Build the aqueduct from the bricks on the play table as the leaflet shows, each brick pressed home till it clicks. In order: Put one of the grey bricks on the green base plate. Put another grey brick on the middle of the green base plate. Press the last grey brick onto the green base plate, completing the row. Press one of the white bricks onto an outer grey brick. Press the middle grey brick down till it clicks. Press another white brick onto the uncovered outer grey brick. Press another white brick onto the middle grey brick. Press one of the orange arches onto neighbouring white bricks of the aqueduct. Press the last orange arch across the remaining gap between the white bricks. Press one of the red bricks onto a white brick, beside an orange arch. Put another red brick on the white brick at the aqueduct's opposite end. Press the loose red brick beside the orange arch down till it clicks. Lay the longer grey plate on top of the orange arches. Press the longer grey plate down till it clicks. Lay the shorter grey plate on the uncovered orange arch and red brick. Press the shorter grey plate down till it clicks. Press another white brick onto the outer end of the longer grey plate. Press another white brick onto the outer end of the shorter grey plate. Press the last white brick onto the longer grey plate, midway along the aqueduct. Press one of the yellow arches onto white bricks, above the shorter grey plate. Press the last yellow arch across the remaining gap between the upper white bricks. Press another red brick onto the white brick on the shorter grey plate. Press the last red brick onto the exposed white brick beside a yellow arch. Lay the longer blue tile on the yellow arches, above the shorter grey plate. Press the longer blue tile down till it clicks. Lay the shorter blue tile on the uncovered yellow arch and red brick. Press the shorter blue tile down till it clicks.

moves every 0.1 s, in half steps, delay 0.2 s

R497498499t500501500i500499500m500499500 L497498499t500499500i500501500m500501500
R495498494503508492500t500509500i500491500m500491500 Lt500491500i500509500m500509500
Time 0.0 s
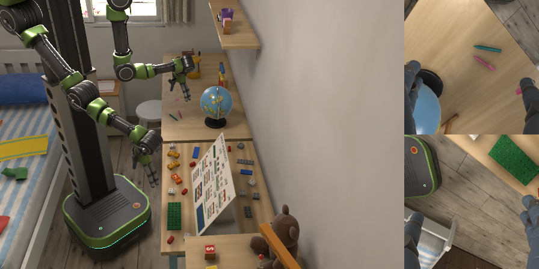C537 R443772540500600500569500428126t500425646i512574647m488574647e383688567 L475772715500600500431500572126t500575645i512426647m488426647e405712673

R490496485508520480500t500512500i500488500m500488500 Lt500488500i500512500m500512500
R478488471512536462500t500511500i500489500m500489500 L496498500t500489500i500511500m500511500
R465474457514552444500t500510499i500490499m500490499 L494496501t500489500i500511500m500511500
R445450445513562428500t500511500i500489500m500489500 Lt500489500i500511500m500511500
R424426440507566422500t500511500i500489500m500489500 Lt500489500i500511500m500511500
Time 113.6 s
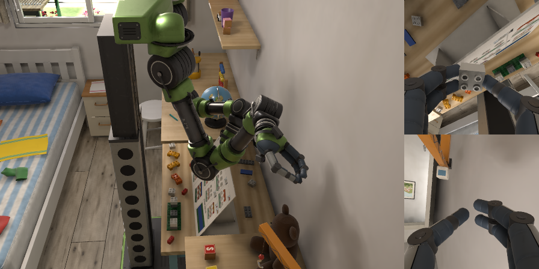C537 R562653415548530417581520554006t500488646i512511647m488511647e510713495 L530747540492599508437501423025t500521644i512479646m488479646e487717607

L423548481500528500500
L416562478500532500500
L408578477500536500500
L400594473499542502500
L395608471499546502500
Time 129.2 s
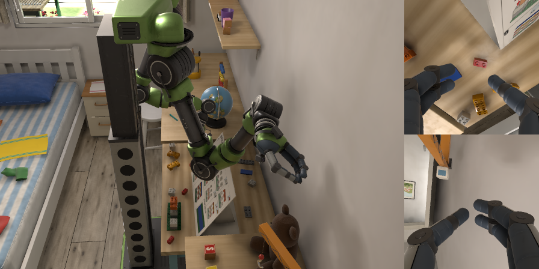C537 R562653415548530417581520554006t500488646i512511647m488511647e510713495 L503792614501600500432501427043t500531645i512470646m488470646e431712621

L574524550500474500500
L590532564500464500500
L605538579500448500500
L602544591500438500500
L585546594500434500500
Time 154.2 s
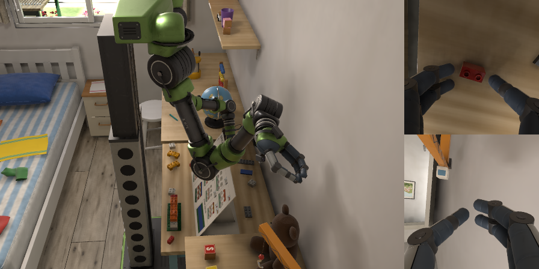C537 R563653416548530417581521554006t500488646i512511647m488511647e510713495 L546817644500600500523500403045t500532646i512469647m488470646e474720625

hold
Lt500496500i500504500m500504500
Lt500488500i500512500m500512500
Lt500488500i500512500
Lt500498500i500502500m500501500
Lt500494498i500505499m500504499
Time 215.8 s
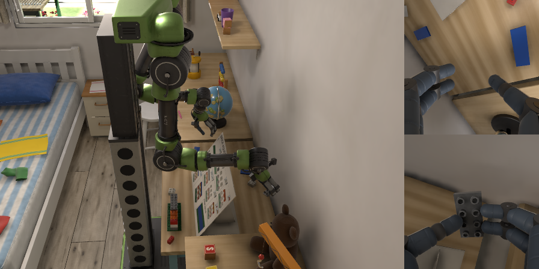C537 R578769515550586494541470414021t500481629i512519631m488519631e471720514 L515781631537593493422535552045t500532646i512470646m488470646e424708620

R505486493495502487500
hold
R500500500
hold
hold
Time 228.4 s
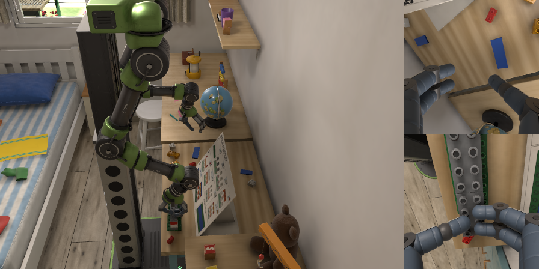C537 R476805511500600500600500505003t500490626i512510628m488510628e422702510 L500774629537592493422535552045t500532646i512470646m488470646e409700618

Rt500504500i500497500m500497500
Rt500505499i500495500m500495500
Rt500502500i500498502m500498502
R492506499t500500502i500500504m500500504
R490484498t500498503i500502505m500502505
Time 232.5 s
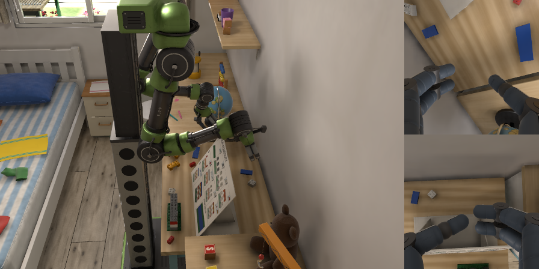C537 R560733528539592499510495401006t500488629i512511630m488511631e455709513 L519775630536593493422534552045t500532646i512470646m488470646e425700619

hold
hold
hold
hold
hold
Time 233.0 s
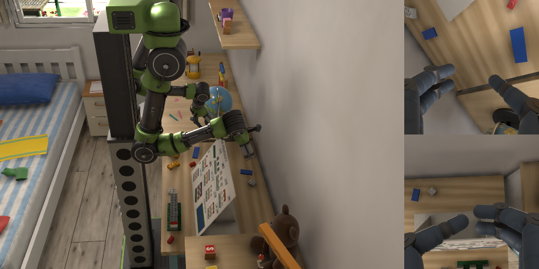C537 R554731528540592499510495401006t500488629i512511630m488511631e454709513 L514773630538592493422536552045t500532646i512470646m488470646e424700619

hold
hold
hold
hold
L517514501500482504500
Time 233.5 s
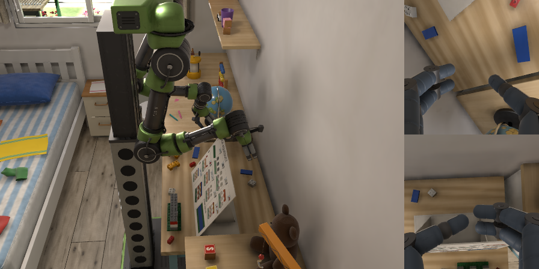C537 R556732528540592499510495401006t500488629i512511630m488511631e454709513 L516774630537593493422535552045t500532646i512470646m488470646e424700619

L531528503500462509500
L549546502500434515500
L561556501499416517500
L563556497499414517500
L557548494498420514500
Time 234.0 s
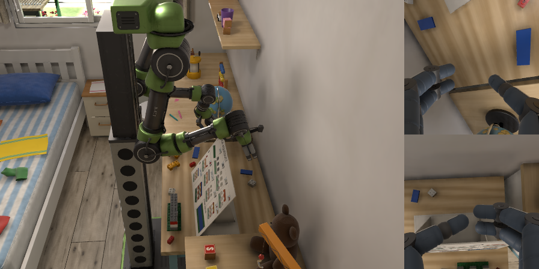C537 R556732528540592499510495401006t500488629i512511630m488511631e454709513 L519778630534594499413532538045t500532646i512470646m488470646e431704620

L548538490495432511500
L541532485494440508500
L540528478495438507500
L541528470495434507500
L546526459493428506500
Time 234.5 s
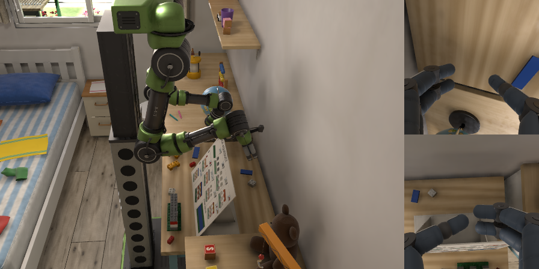C537 R556732528540592499510495401006t500488629i512511630m488511631e454709513 L530787630523597512403524490045t500532646i512470646m488470646e452710621

L548524451493426506500
L545520448494428504500
L540516448494432504500
L537514446493436501500
L538512444493436501500
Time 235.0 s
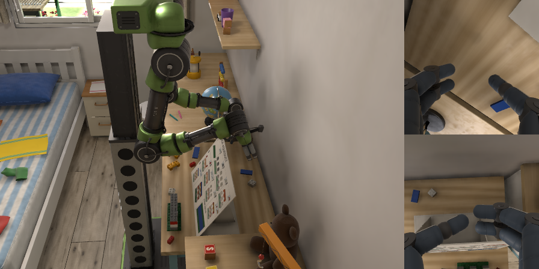C537 R556732528540592499510495401006t500488629i512511630m488511631e454709513 L539793622511598517419519445045t500532646i512470646m488470646e465712622

L541514437491430500500
L547514429491420500500
L552518416490406498500
L558520408488396497500
L560522404487392494500
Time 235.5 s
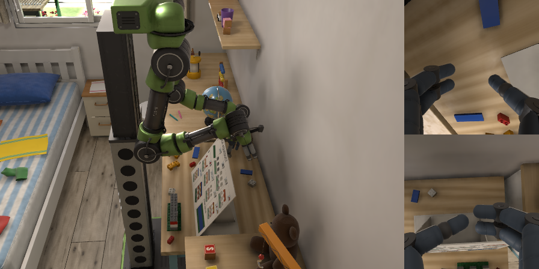C537 R556732528540592499510495401006t500488629i512511630m488511631e454709513 L547796611501599516453515413045t500532646i512470646m488470646e474712622

L556520407488396493500
L551518413489404491500
L545516422491414490500
L542518429491422490500
L542520435493428490500
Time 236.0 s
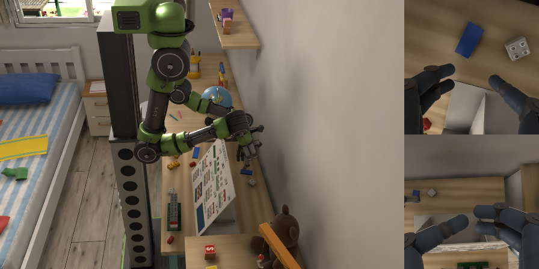C537 R556732528540592499510495401006t500488629i512511630m488511631e454709513 L560801590495600506529508405045t500532646i512470646m488470646e480712620

L539524445495442491500
L535526456497456492500
L525524472498472495500
L517520486
L511512496499492497500
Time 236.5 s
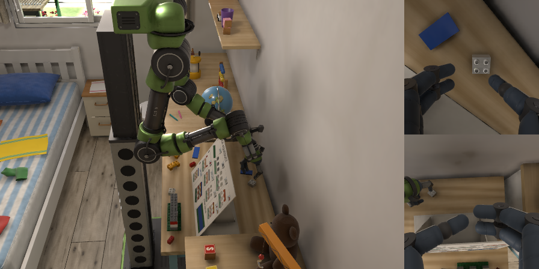C537 R556732528540592499510495401006t500488629i512511630m488511631e454709513 L569806578498600501570502429045t500532646i512470646m488470646e485711617

hold
hold
hold
L495518502500502500500
L493534501
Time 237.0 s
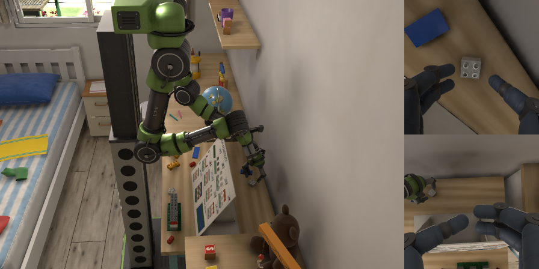C537 R556732528540592499510495401006t500488629i512511630m488511631e454709513 L572808576500600500575500434045t500532646i512470646m488470646e488710615

L495546502
L497542501t500495499i500503500m500504500
L497532501t500488499i500511500m500511500
L497520501t500497499i500501500m500501500
L497510501t500492498i500506499m500505499
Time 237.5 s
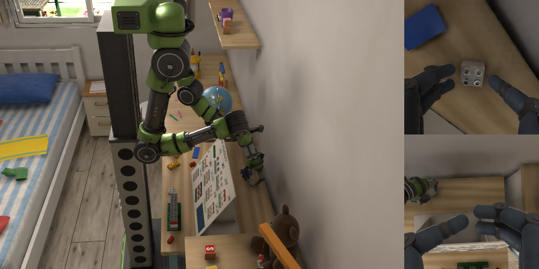C537 R556732528540592499510495401006t500488629i512511630m488511631e454709513 L571815576500600500575500433041t500529646i512471646m488472646e492709613

Lt500483494i500513496m500513496
Lt500473489i500522493m500522493
Lt500475489i500521493m500521493
Li500521493m500521493
hold
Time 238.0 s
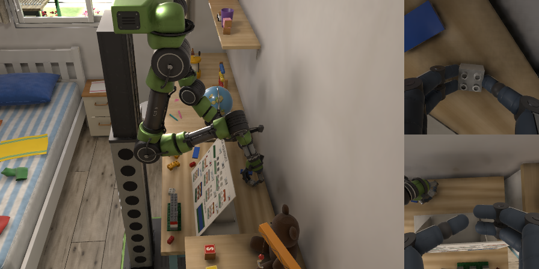C537 R556732528540592499510495401006t500488629i512511630m488511631e454709513 L571817576500600500575500434026t500520644i512478646m488477646e494709613

hold
R504496495487492494500 L497492501
R511494490474484489500 L497484501
R527490479461470480500 L496476498
R539486467452456475500 L493470495
R551482454448442469500 L489460491500504500500
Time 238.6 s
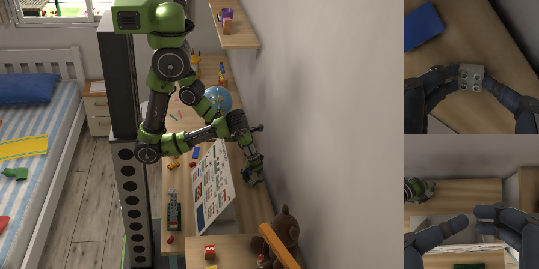C537 R556732527541591497512492401006t500488629i512511630m488511631e455709512 L571817576500600500575500433025t500520644i512478646m488478646e493709613

R557482449447436466500 L485448489500508500500
R551482453452440466500 L478432486500516500500
R541486461458448466500 L472418483500524500500
R527490473465462469500 L462402481500536500500
R519494482474472474500 L459390480500544500500
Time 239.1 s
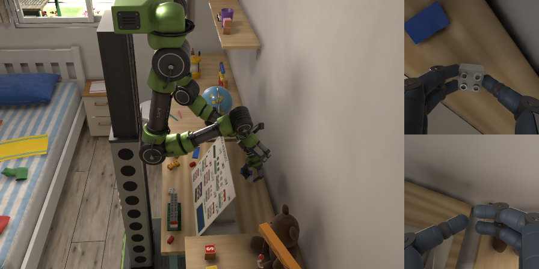C537 R566729519561578486538456419006t500488629i512511630m488511631e459710512 L570809574500600500573500432025t500520644i512478646m488478646e486711615

R508496491484484482500 L452376475500552500500
L449366471500556500500
L446360470499560502500
R500498500498500499500 L441358470499562502500
L439362471499564502500
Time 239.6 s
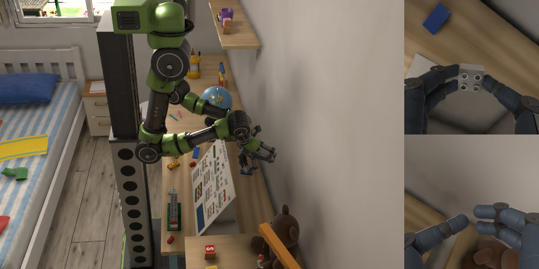C537 R572727514577562489545433440006t500488629i512511630m488511631e456709513 L562788570501600500552500414025t500520644i512478646m488478646e475712620

L439370471502562501500
L440386472502558501500
L441404474501554503500
L442426477499548502500
L446446479499544502500
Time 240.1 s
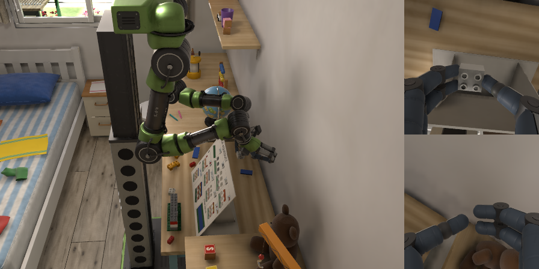C537 R572727514578562488545432441006t500488629i512511630m488511631e456709513 L549758563501600501507500400025t500520644i512478646m488478646e472712621

L443462480499542502500
L442474479502542501500
L435486478502542501500
L433498477502542501500
L431510478499540502500
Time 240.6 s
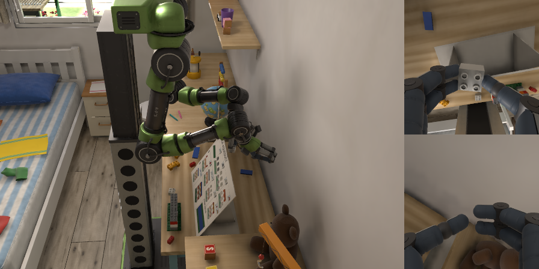C537 R572727514578562488545432441006t500488629i512511630m488511631e456709513 L538747559501600500475500403025t500520644i512478646m488478646e472712621

L430518480499540502500
L424528480499542502500
L418538477500546500500
L407554472500550500500
L399568471500556500500
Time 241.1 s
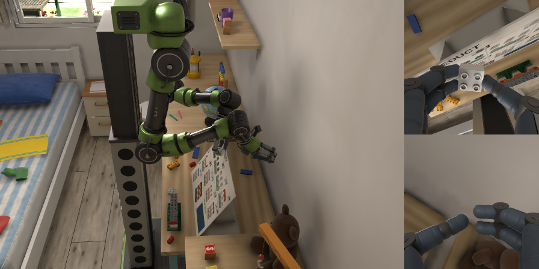C537 R572727514578562488544432441006t500488629i512511630m488511631e456709513 L524748554501600501448501415025t500520644i512478646m488478646e469712623

L392582468500560500500
L386594467500562500500
L384602466500564500500
L386604467499564502500
L389606469499562502500
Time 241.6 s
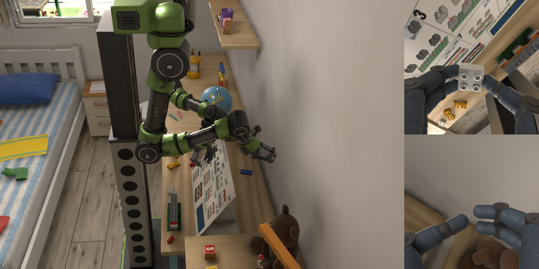C537 R572727514578562488544432441006t500488629i512511630m488511631e456709513 L506761549502600501422502438025t500520644i512478646m488478646e467712627

L393608470497558501500
L405604473497552501500
L422596479498542499500
L446580483500530500500
L466564492500518500500
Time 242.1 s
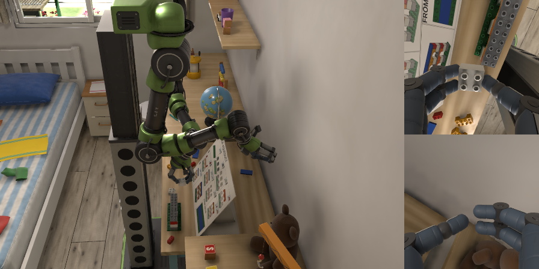C537 R572727514578562488544432441006t500488629i512511630m488511631e456709513 L484782542502600501403502477025t500520644i512478646m488478646e469712625

L485538495
L494520499
hold
hold
hold
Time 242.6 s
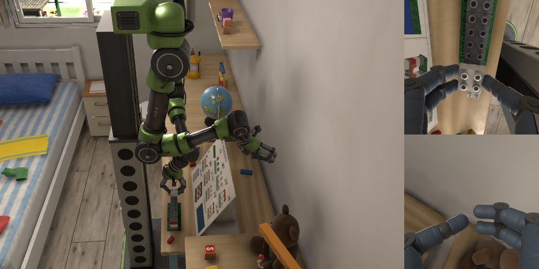C537 R572727514578562488544432441006t500488629i512511630m488511631e456709513 L475797540502600500400502495025t500520644i512478646m488478646e471712619

hold
hold
R497498501
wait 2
R497500503 L496504500
L494508499499500497500
L494510499
L497508501t500477490i500521492m500521492
L499508502
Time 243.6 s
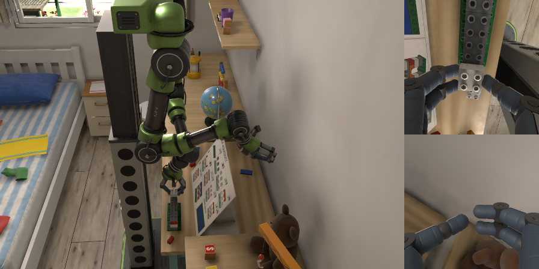C537 R572727514578562488544432441006t500488629i512511630m488511631e455709513 L474798539502600500400502494025t500520644i512478646m488478646e471712619

L499508502
L499510502
L499512502
L499516502
L499518502
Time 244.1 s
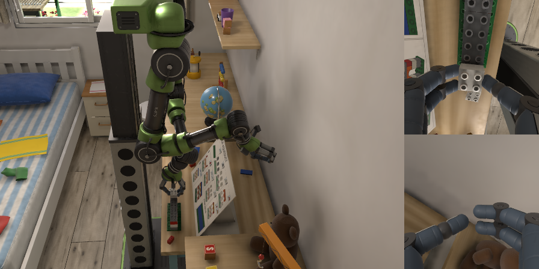C537 R572727514578562488544432441006t500488629i512511630m488511631e455709513 L474799539503600500400503494025t500520644i512478646m488478646e471712619

hold
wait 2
L499506502t500482494i500516495m500516495
L497500501t500494499i500506499m500506499
Lt500501500i500499500m500499500
Lt500502500i500498500m500498500
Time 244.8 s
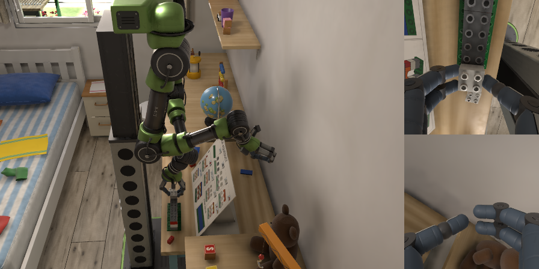C537 R572727514578562488544432441006t500488629i512511630m488511631e455709513 L474800539503600499400503494025t500521644i512478646m488478646e471712618

Lt500503500i500497500m500497500
Lt500504500i500497500m500497500
Lt500506500i500495500m500495500
Lt500506501
hold
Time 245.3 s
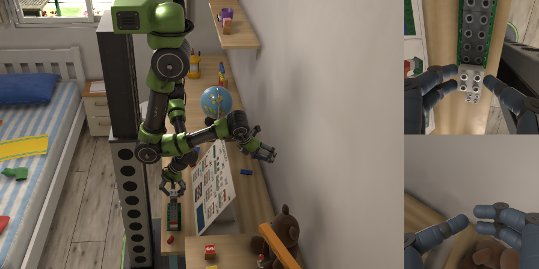C537 R572727514578562488544432441006t500488629i512511630m488511631e455709513 L474800539503600500400503495034t500525644i512474646m488474646e471712619

Lt500503501
L501500503i500499501
hold
hold
Lm500500501
hold
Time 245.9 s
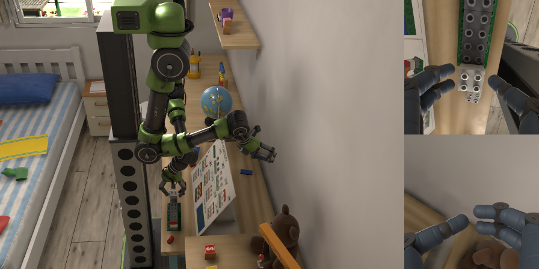C537 R572727514578562488544432441006t500488629i512511630m488511631e455709513 L474800540503600500400503495044t500531645i512470647m488470646e471712619

hold
R500494496512512507500 L497488501
R502490490523524517500 L500474500
R504482480536544522500 L503458497
R507478475544560524500 L507452499
R507474468549576522500 L506468527501504503500
R507472464553584519500 L501496562501510503500
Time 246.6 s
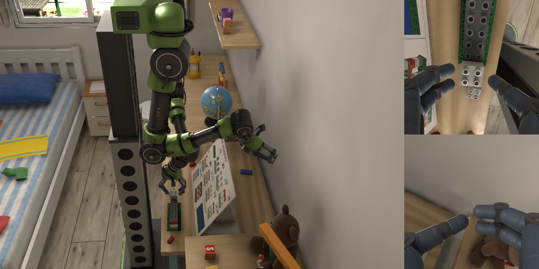C537 R572725512570570486539445427006t500488629i512511630m488511631e460710513 L474796539503600499400503495044t500531645i512470647m488470647e471712620

R505474465553578513500 L493526591501516503500
R502478470551568507500 L484546602501518503500
R501482478545550502500 L476558590501518503500
R498486484538536499500 L475562572501516503500
L481558544
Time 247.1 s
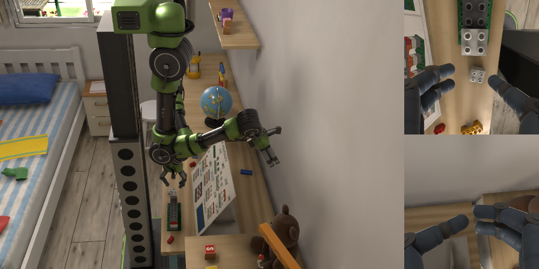C537 R573721505553582481501477403006t500488629i512511630m488511631e469712514 L474797551501600500400501502044t500531645i512470647m488470647e468712629

R498498495512510499500 L489550526499506502500
L495532511
L498516504500502500500
hold
hold
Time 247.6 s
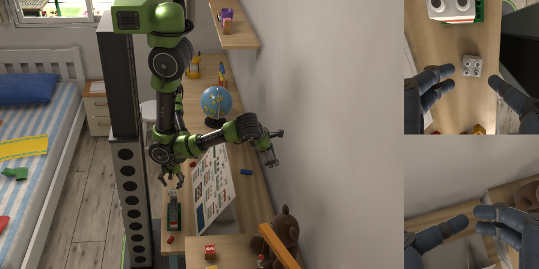C537 R573720503551585487485493401006t500488629i512511630m488511631e470712515 L471808561500600500400500509044t500531645i512470647m488470647e467712632

hold
L498518499
L496536498
L496546498
L498544499t500496500i500505500m500505500
L499532502t500489500i500512500m500511500
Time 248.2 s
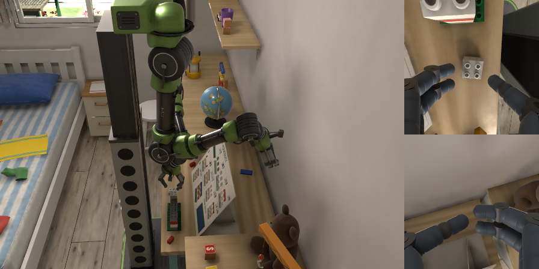C537 R573720504551585486485493401006t500488629i512511630m488511631e469712515 L471811561500600500400500510044t500531645i512470647m488470647e468712631

L499520502500498500500t500493499i500506499m500506499
L499510502t500498500i500503500m500503500
Lt500497499i500503499m500503499
Lt500487496i500511497m500511497
Lt500477491i500519494m500519494
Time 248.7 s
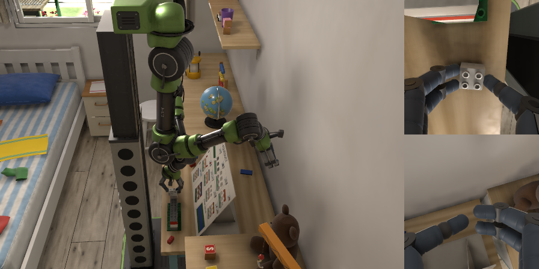C537 R573720503551585486485493401006t500488629i512511630m488511631e469712515 L471817560500600500400500509030t500524645i512477647m488477647e469712627

L498500499t500473488i500522492m500522492
Lt500476489i500521492m500521492
Lt500477491i500520493m500520493
Lt500478491
L497496501i500519493m500519493
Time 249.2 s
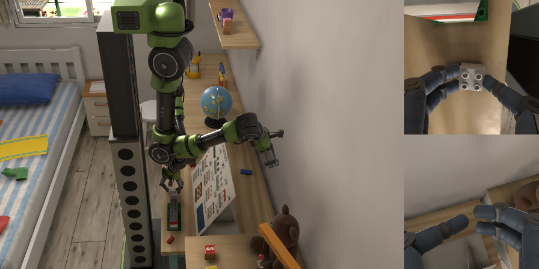C537 R573720503551585486485493401006t500488629i512511630m488511631e469712515 L471817560500600500400500509025t500521644i512479646m488479646e469712627

L499490502t500479491
L499478502
L499466502
L503458499
L512454497
L522460494498500499500
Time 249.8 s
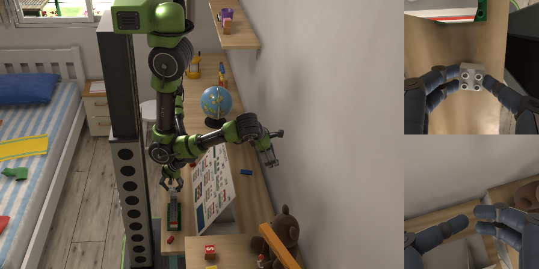C537 R573720503551585486485493401006t500488629i512511630m488511631e469712515 L471815561500600500400500509025t500521644i512479646m488479646e468712629

L528474495497500501500
L524486495
L515494496497500501500
hold
hold
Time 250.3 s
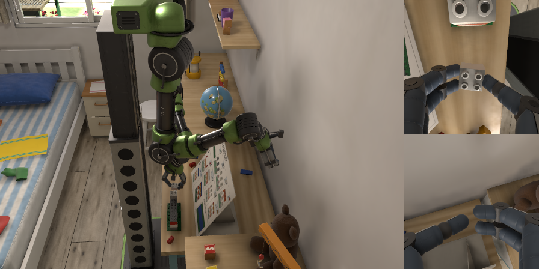C537 R573720503551585486485493401006t500488629i512511630m488511631e469712515 L475808560499600499400500509025t500521644i512479646m488479646e467712631

hold
B499500500
B491500500
B476500500
B460500500
